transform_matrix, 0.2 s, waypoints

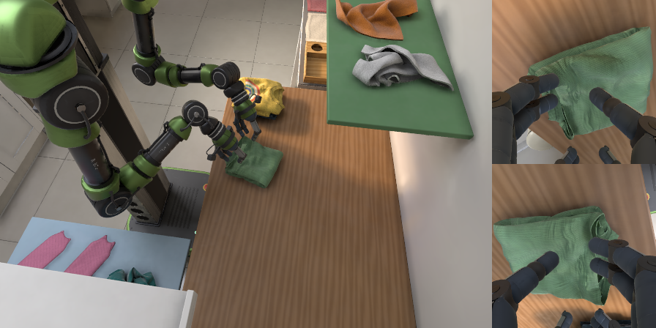R 357 -36 893, 21 5 -98, -92 35 -18, 30, tips 0 -24 146, 12 23 147, -12 23 147. L 396 74 893, 15 -16 -98, 79 -58 22, 31, tips 0 24 146, 12 -23 147, -12 -23 147. Base. Camera 478 -573 1766, -7 51 -86, 99 14 0
right matrix: -0.336 -0.917 0.215 0.357 -0.934 0.354 0.048 -0.036 -0.120 -0.184 -0.975 0.893; gripper: 0.030; thumb: 0.000 -0.024 0.146; index: 0.012 0.023 0.147; middle: -0.012 0.023 0.147
left matrix: 0.600 0.786 0.149 0.396 0.799 -0.579 -0.163 0.074 -0.042 0.217 -0.975 0.893; gripper: 0.031; thumb: 0.000 0.024 0.146; index: 0.012 -0.023 0.147; middle: -0.012 -0.023 0.147
base: 0.000 0.000 0.000

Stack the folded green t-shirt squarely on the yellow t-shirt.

right matrix: -0.340 -0.934 0.112 0.382 -0.933 0.350 0.087 -0.043 -0.121 -0.075 -0.990 0.895; middle: -0.012 0.024 0.147
left matrix: 0.594 0.803 0.046 0.421 0.802 -0.586 -0.117 0.065 -0.067 0.106 -0.992 0.895; middle: -0.012 -0.024 0.147
